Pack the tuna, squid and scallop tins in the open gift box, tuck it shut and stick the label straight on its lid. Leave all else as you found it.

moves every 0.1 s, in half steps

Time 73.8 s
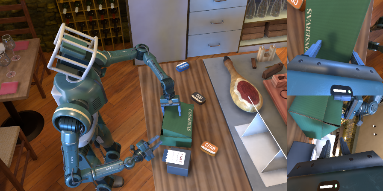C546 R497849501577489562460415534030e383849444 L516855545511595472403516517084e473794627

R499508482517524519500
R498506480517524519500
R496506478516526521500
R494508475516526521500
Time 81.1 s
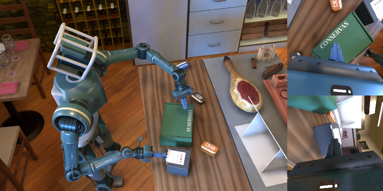C546 R505862482597522503523403494000e380852454 L535842547516592464409499457000e476789623

R494488502
R490468503
R486452503
R492448505500500502500
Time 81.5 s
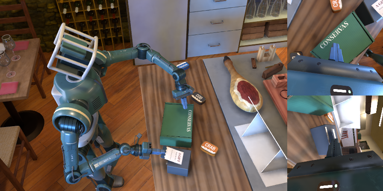C546 R503856482597524503524403494000e381851450 L535842547516592464409499458000e476789623

R497444512500498504500
R506446525501496512500
R517454543500492522500
R525462564498490526500
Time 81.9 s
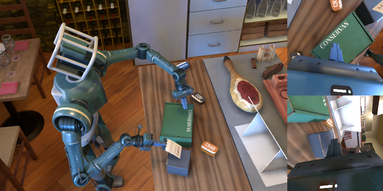C546 R505844490593535507536407495000e392849446 L536842547516592465410499457000e476789623

R530468581496492528500
R527470590492494523500
R525472592489498513500
R523474592488504501500
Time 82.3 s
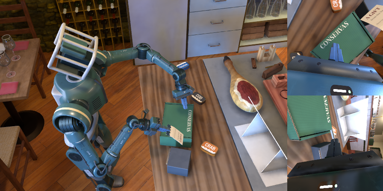C546 R511838509587548507548412502000e414850458 L536842547516592465409499457000e476789623

R521478594489508493500
R518488598493506485500
R516500600500502480500
R514516597508496477500
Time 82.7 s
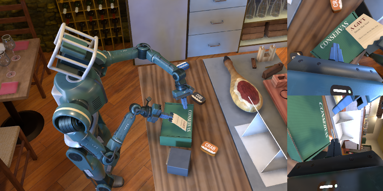C546 R516836530593538502538407503000e422850476 L536842547516592465409499457000e476789623

R511530593514492477500
R506538575516490481500
R502536548513492487500
R502526524509496493500
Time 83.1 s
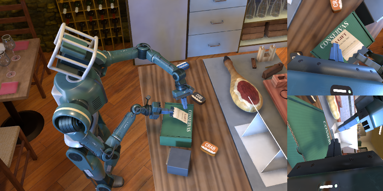C546 R517843544596525510526403497000e419851482 L536842547516592465409499457000e476789623

R501512510
R500504502
hold
hold
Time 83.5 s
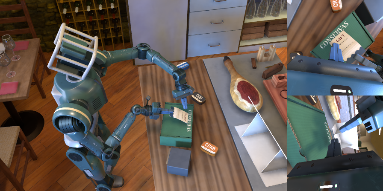C546 R517844545596525511525403496000e419851483 L536842547516592465409499458000e476789623

hold
R494506500500496500500
R488514501500492500500 L500504498
R488528501 L499516488
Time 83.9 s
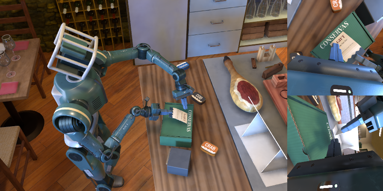C546 R516846545596525514525403497000e418851481 L536843546516592464409499457000e476789623

R492540499 L496534474
R492542499 L493554461
R492536501 L492566455
R492532501 L492560469
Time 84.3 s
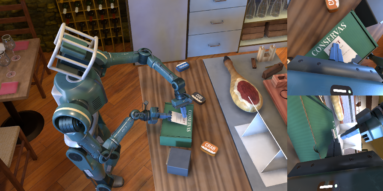C546 R514854545596525514525403497000e414852480 L534853539516592464409499458000e478794617

R492528501 L497548488e501516488
R494516502 L500534498
L500524500
L500514500
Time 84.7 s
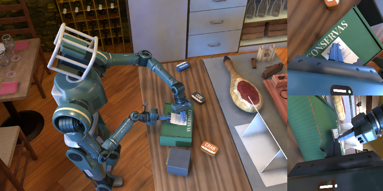C546 R513857545596525514525403497000e413853480 L534860537516592464410499457000e478797615

hold
hold
R500500500500500500513
hold
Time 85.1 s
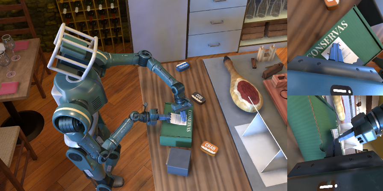C546 R513857545596524514525403497007e413853480 L534860537516592464410499457000e478797615

hold
hold
R492500501e505498490
R480500502e501500486
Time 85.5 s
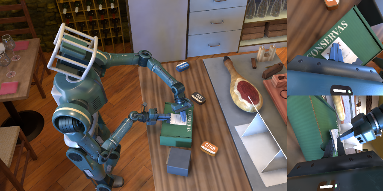C546 R512857546596524514525403497013e413853479 L534860537516592464410499457000e478797615

R472500500e495502482
R468500493e490504479
R476498474e478506474
R484498449e471506460
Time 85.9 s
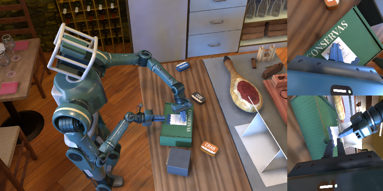C546 R505857542596524514525403497013e410854475 L534860537516592464410499457000e478797615

R499498436
R517500443
R521508462 L490510505
R514516481 L474508518
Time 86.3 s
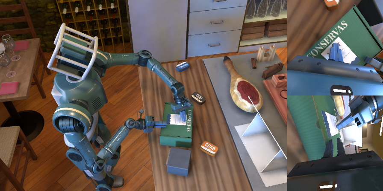C546 R508858531596525514525403496013e408854465 L533860538517592464409500457000e477797616

R504516494 L454506526
L440506527
L432504523
L430504519
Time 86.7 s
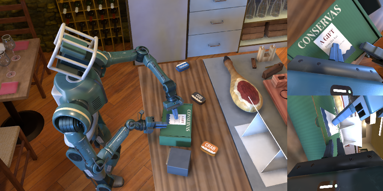C546 R508858531596523515524403496013e408854465 L520860543517592464410500457000e473797626

L440504503
L457504481e500496502
L479502462
L498502452
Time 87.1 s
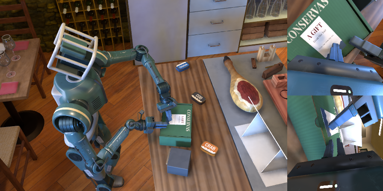C546 R508858531596523514524403497013e408853465 L512861539516592464410499457000e472797628

L527502460
L552500476
L567500487
L573500490
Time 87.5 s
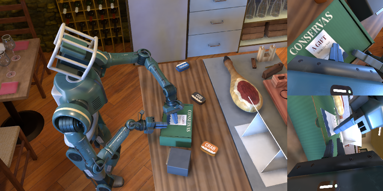C546 R508858531596523514524403497012e408853465 L523860534515592464409499458000e476798619

L571498492
L567494493
R498506502 L552482498
R496500502 L530468502
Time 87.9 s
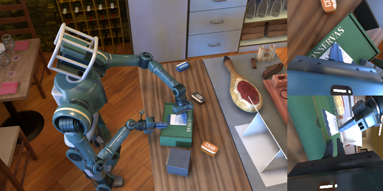C546 R508858531596524514524403497013e408853465 L535858532516592464409499458000e479798611

R494492504 L514468505
R494488504
R498488502
hold
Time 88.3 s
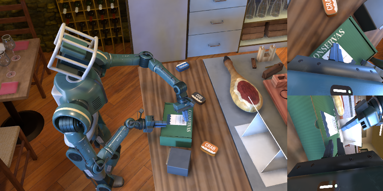C546 R507856531596524514525403497013e408853465 L536854533516592464409499458000e479796611

hold
hold
R490490497500500500540 L499488510500500500540e499484512
R480476494500500500540 L496474522500500500540e498480522
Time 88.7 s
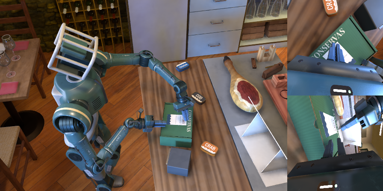C546 R506854531596525514525403497019e408853465 L536853534516592464410499457007e479795612

R473456490500500500540 L493454536500500500540
R471438486500500500536 L490442545500500500540
R482432478 L490436549500500500539
R494434473 L490438547
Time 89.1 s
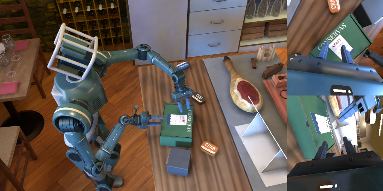C546 R501841527596525514525403497055e407853462 L534840544516592465410500457043e477789621

R500448478 L493452536
R501464486 L496468524
R503482492 L497486512
hold
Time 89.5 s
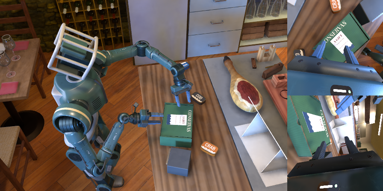C546 R501835525596525514525403497060e410852460 L534834549516592465410500457059e475786626

hold
hold
hold
hold
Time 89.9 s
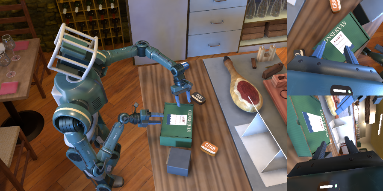C546 R501835525596525514525403497060e410852460 L534835549516592465410500457059e475786626

hold
hold
hold
hold
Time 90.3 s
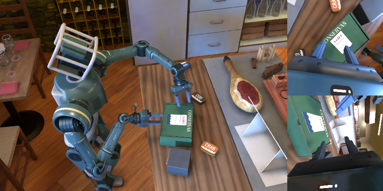C546 R501835525596525514525403497060e410852460 L534835549516592465410500457059e475786626

done
